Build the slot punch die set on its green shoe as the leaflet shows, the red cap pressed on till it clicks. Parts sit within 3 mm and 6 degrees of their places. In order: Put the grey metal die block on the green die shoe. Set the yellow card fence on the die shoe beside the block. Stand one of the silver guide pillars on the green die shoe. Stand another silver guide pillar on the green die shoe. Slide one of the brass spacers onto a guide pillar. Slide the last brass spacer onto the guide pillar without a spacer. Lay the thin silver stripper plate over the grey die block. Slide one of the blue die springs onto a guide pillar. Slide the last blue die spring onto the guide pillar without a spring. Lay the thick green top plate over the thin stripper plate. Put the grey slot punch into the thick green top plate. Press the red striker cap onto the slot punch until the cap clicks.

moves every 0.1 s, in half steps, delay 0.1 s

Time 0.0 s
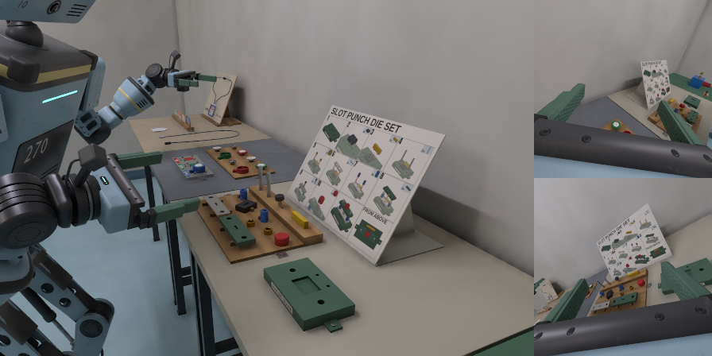C521 R460557394573507567560540431110e361603362 L442541611591507459459504409110e337581601

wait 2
R502500504
R506500510502498502500
R509500518504496502500
R513502525506494502500
R516502531506492504500e525504511
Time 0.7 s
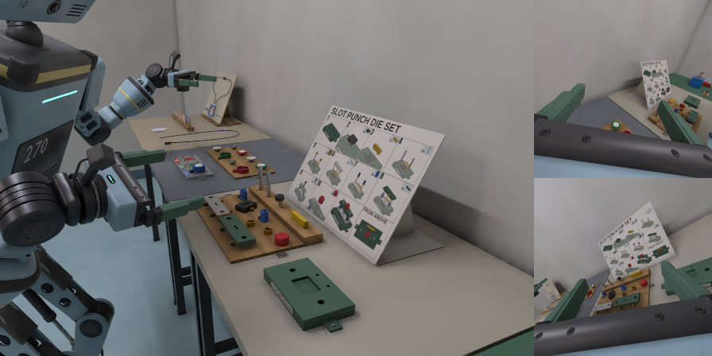C521 R462557397572507569561542433110e362603363 L442541611591507459459504409110e337581601

R518502539506490506500e533504512
R521502549506490506500e537504514
R523500557508488506500
R525498563508486508500
R524498571506484508500
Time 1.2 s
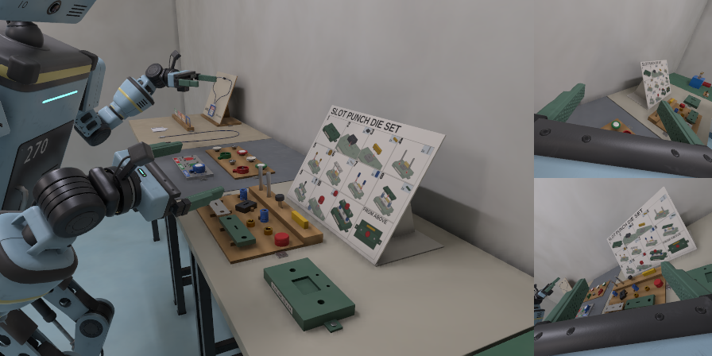C521 R467557410564505576565550442110e371604366 L442541611591507459459504409110e337581601

R522498581506482508500
R521496589506482510500
R519494597503480510500
R515494601501478510500
R509496608499478510500e561482527
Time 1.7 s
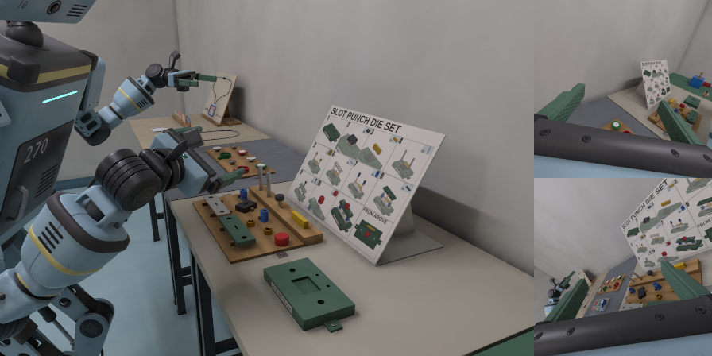C521 R473556434549506587569558456110e386602371 L442541611591507459459504409110e337581601

R504498612496478508500e561478525
R498498614492478508500e563474525
R492500617491478510500e565470527
R488504615486478509500e566464529
R482510611482480507500e564460529
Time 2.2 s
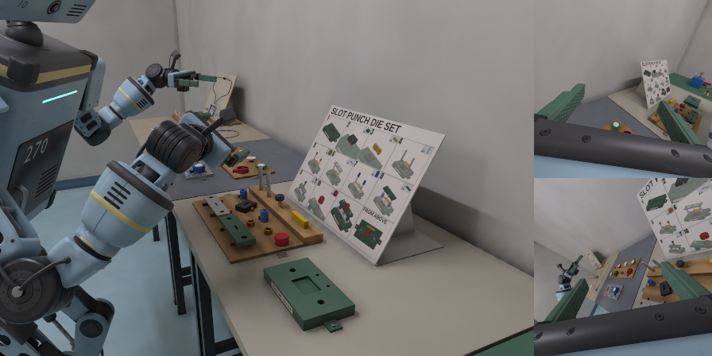C521 R473556465529516594572562468110e404596379 L442541611591507459459504409110e337581601

R477516607480482505500e561456527
R475522601478482505500e557452527
R475528591474484503500e556448529
R476532581472488501500e551444527
R478540573470490500500e547444526
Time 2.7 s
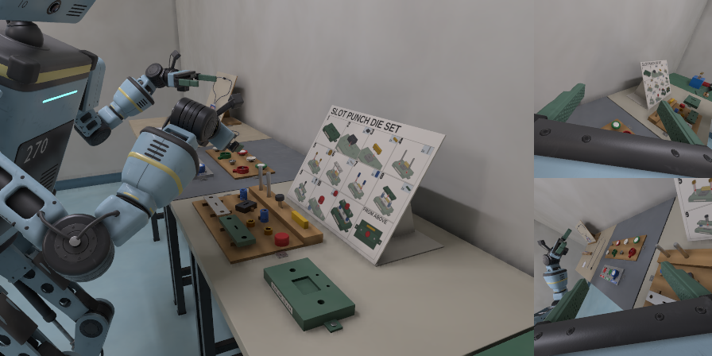C521 R467562492513537592574558467110e420583387 L442541611591507459459504409110e337581601

R481544561470492498500e545440524
R484548549470494498500e539442522
R490550537470496496500e535442522
R497552526468498494500e531440522
R505550516468502492500e527442521
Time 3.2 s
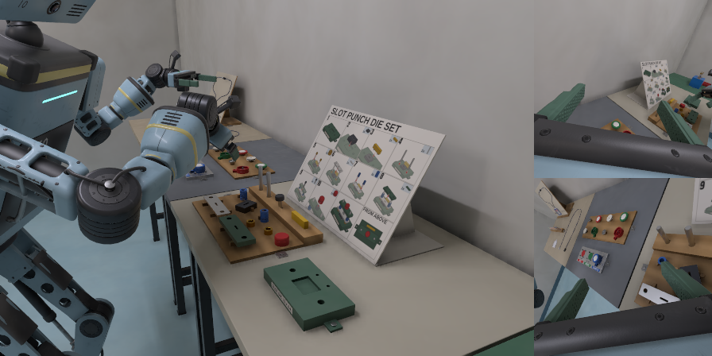C521 R463575506509561579578545456110e431568394 L442541611591507459459504409110e337581601

R510546507469502490500e523444519
R518546497471504489500e521446515
R522540491473506489500e517448513
R523536487475506489500e513452513
R527528483477506489500e511454513
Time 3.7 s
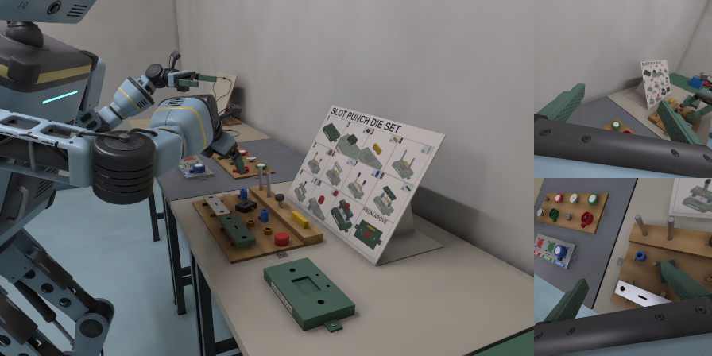C521 R467587506519579559579524444110e438553399 L442541611591507459459504409110e337581601

R527526481479506489500e508460510
R527520481483506489500e506466508
R525516481486504491500e504470508
R523512481488504493500e502474506
R519508483490504493500e502478506
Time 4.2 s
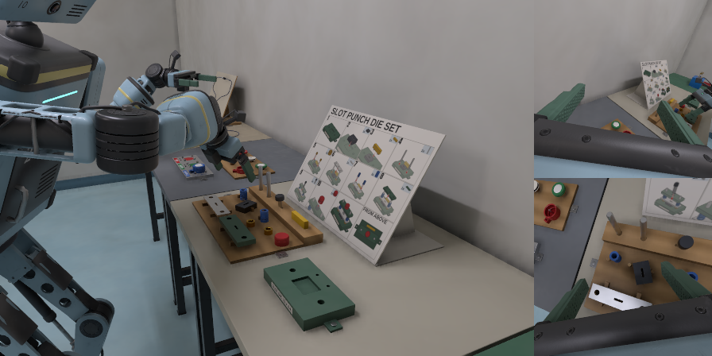C521 R474593501529585544578506437110e440543402 L442541611591506459459504409110e337581601

R513506487492504494500e502484504
R510504494e502490504
hold
hold
hold
R500518498500500498460
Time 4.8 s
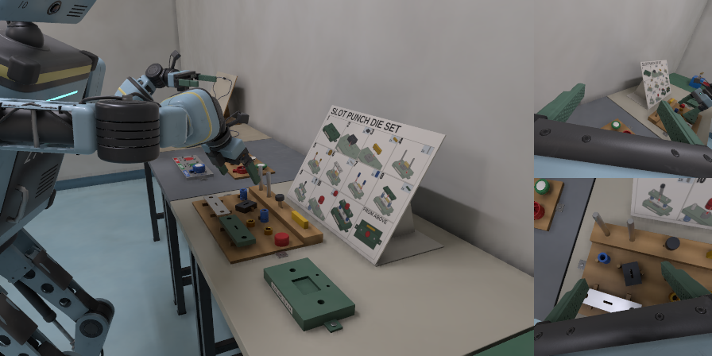C521 R477594499533586539576501435110e440539403 L442541611591507459459504409110e337581601

R500536498498500498460
R500546498498500500460
R500546500500500500460
R500538500
R498526500
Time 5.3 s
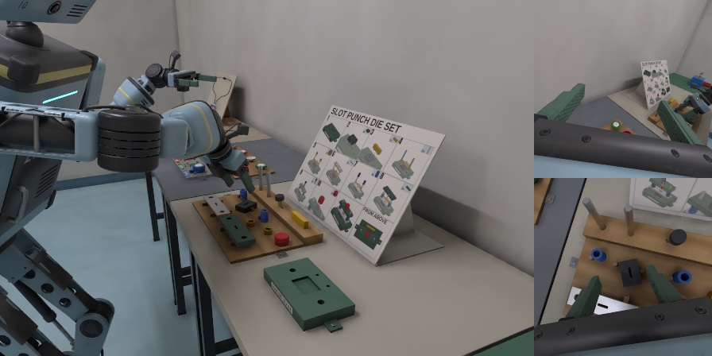C521 R477603498533586539576499435061e440544403 L442541611591507459459504409110e337581601

R500512500
R500506500
hold
hold
R508508498500502500500
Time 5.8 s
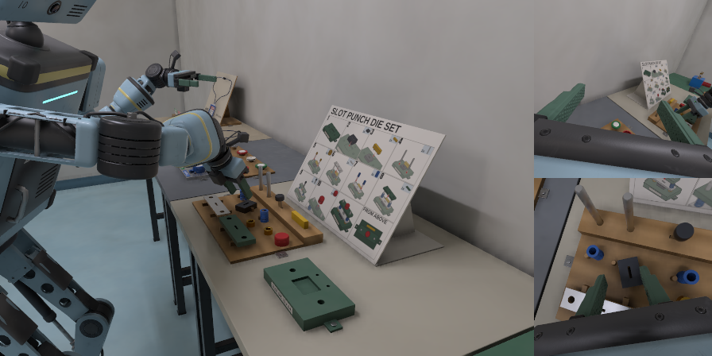C521 R477607498534586539576499435050e439546403 L442541611591507459459504409110e337581601

R516516497
R514524497
R508528498
R504528498
R502522500
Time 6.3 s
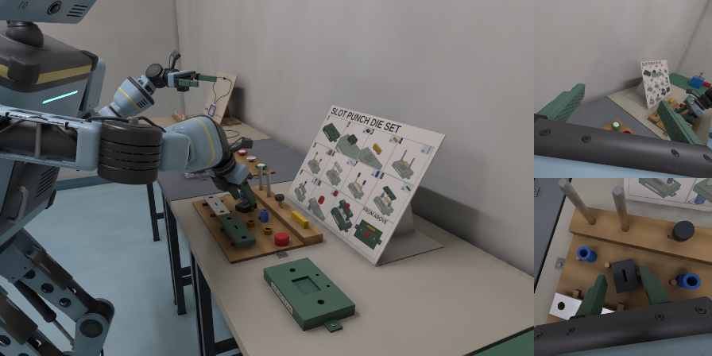C521 R480611498534586539576499435050e439549404 L442541611591507459459504409110e337581601

R500512500
hold
hold
hold
R500500500500500500460
R500500500500500500460
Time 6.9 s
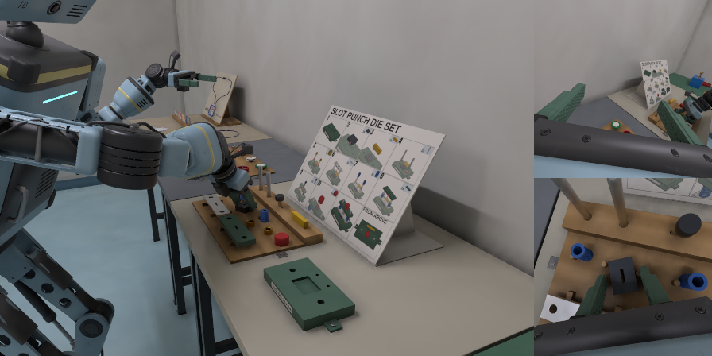C521 R480614498534586539576499435050e439551405 L442541611591507459459504409110e337581601

R500500500500500500460
R500500500500500500464
R500498500
R500480500
R502460500500502500500
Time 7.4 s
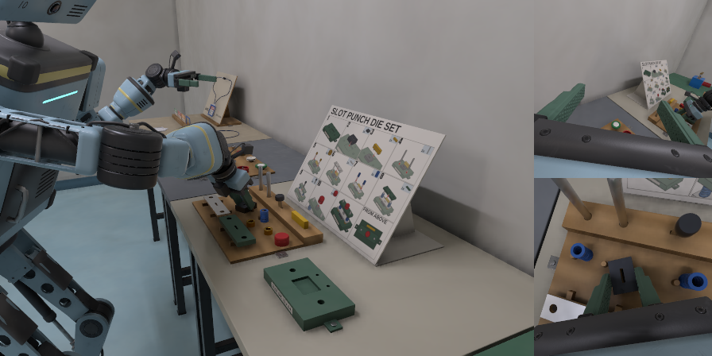C521 R480614497534586539576499435036e439551404 L443541611591507459459504409110e337581601

R506444492500506500500e505464490
R507444480500512500500e505462486
R516460463502522500500
R521482449502532500500
R525496441500536500500
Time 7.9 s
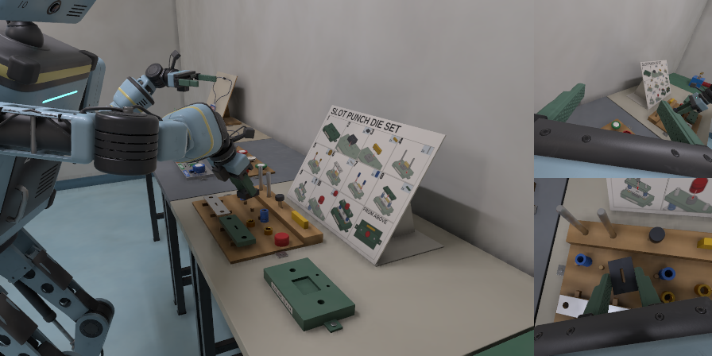C521 R483602492539586534567500426036e439543401 L442541611591506459459504409110e337581601

R525500441500538500500
R523500441500538500500
R523500441500536500500
R523500441500536500500
R523502439500538500500e497494482
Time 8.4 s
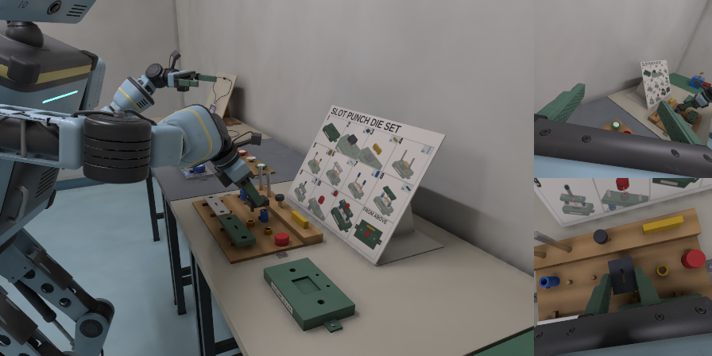C521 R489602475548586519537500407036e438544393 L442541611591507459459504409110e337581601

R523502439500536500500
R523500439500536500500
R521500441500536500500
R521500441500538500500
R521500439500538500500
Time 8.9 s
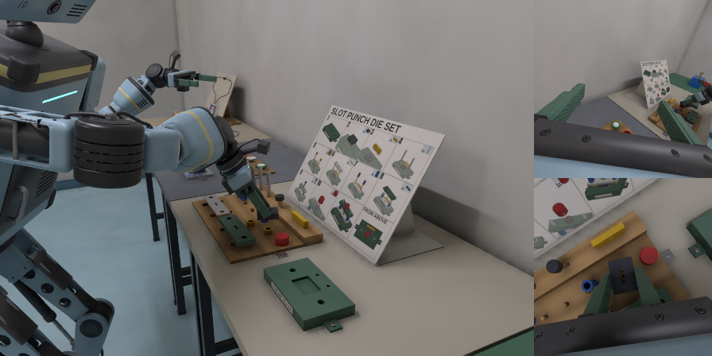C521 R495603459552585502503501400036e437543388 L442541611591507459459504409110e337581601

R521500439500536500500
R521500441500536500500
R519502441500536500500
R519502441498536500500
R519500439498538500500e500494496
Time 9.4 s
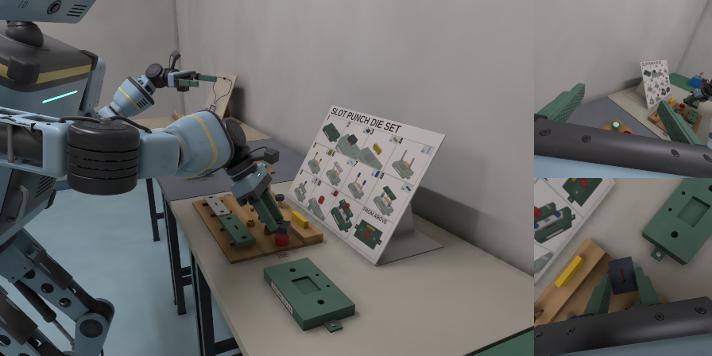C521 R501603442549586484469501405036e436544385 L442541611591507459459504409110e337581601

R519500441500538500500
R519500441500536500500
R519500441500536500500
R519500441500536500500
R517500441500536500500
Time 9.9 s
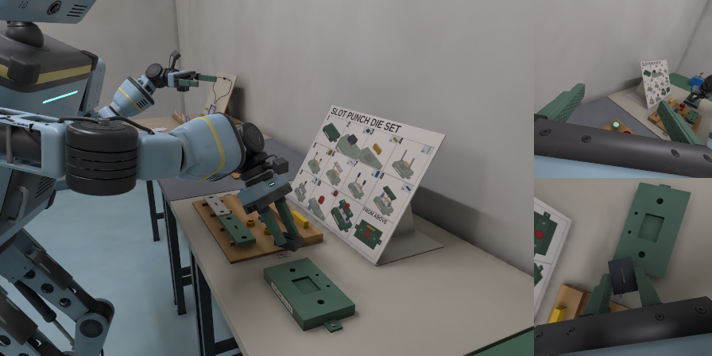C521 R506604426541586468438501422036e436544384 L442541611591507459459504409110e337581601

R517500441500536500500
R517500441500538500500
R517500443500538500500
R517504443500536500500
R515508447500534500500
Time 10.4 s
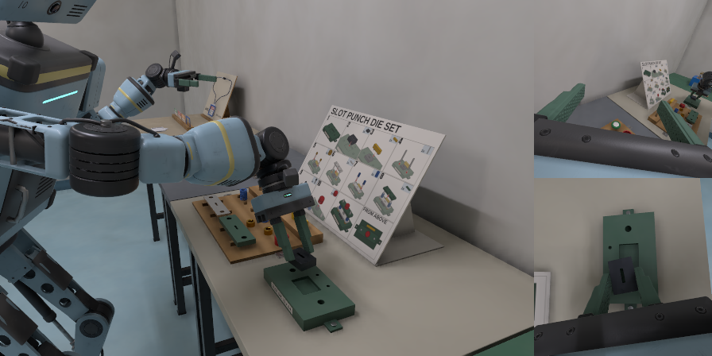C521 R511604410527586457415501448036e436545386 L442541611591507459459504409110e337581601

R510520463500524498500
R505528484500510498500
R502520496498502500500
R502506498
R500498500500500500500
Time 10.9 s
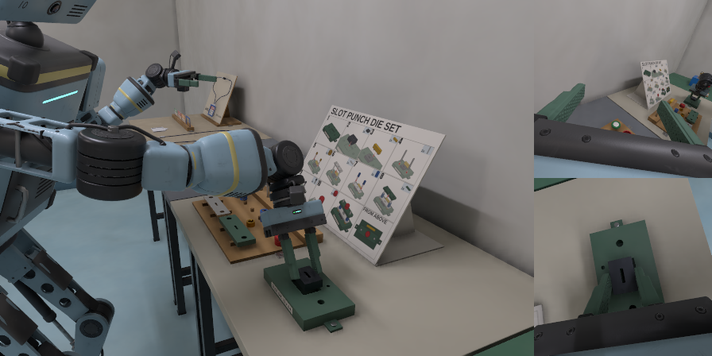C521 R513609403521586453408501461036e437548389 L443541611591507459459504409110e337581601

hold
hold
R498502498498500500500
R496504498496502500500
R496508498
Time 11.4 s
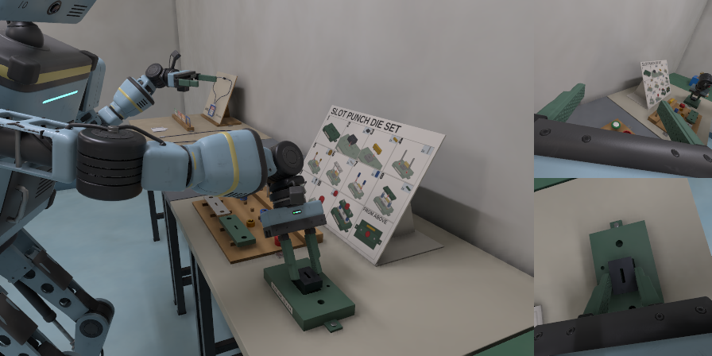C521 R513609403520585452408500461036e437548389 L442541611591507459459504409110e337581601

R498508500
R498510500
R498508500
R500506500
hold
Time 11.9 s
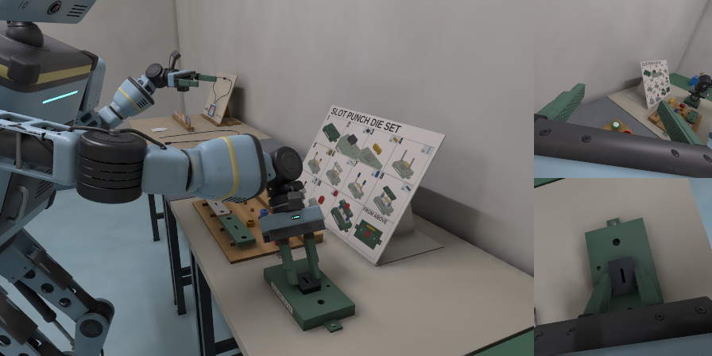C521 R512612403520585452408500462036e437549390 L443541611591507459459504409110e337581601

hold
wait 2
R498500500500500500510
hold
R500500500
hold
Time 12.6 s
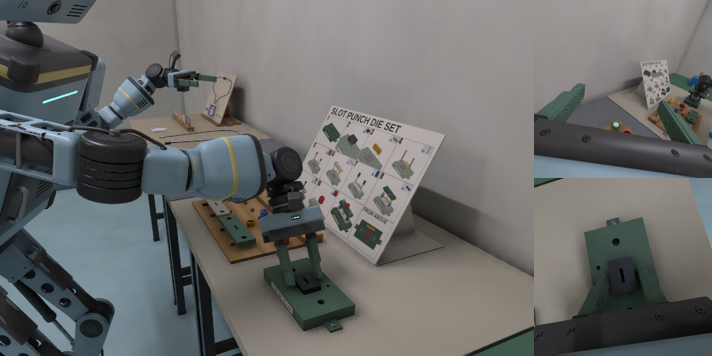C521 R512612403520585451408500462046e437550390 L442541611591507459459504409110e337581601

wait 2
R500478500500498500535
R500456504500496500500
R503452520500486498500
R504466538500472498500
R504482548500464500500
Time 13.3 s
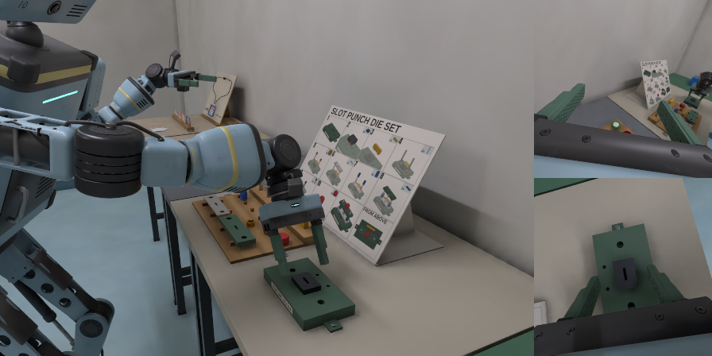C521 R512605405523585453410500457078e437546388 L442541611591507459459504409110e337581601

R507492552500464500500
R507498552500464500500
R505498552500462500500
R505496552500462498500e500490498
R505496552500462498500
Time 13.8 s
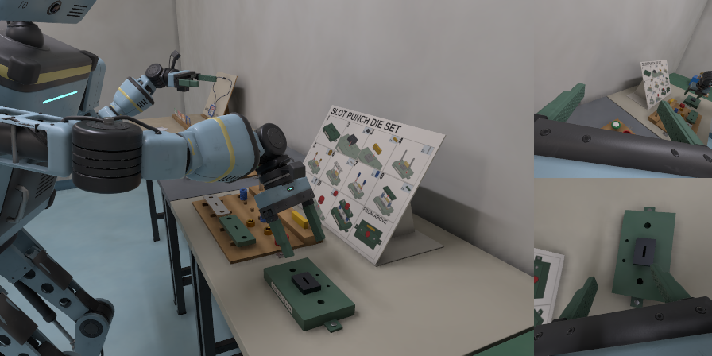C521 R514602418538585463429500429081e437545387 L442541611591507459459504409110e337581601

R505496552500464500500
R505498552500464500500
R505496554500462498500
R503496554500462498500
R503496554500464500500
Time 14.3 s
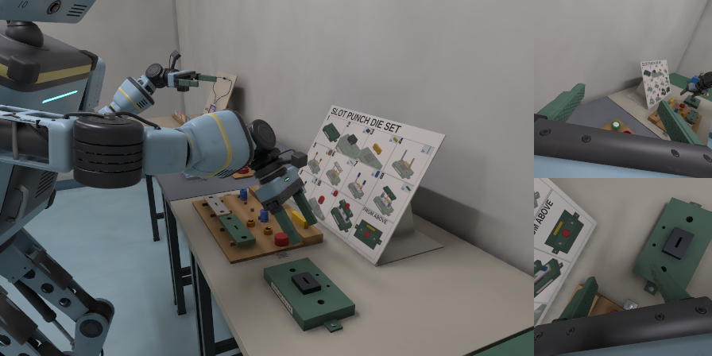C521 R515601432549584478458500409081e437543388 L442541611591507459459504409110e337581601

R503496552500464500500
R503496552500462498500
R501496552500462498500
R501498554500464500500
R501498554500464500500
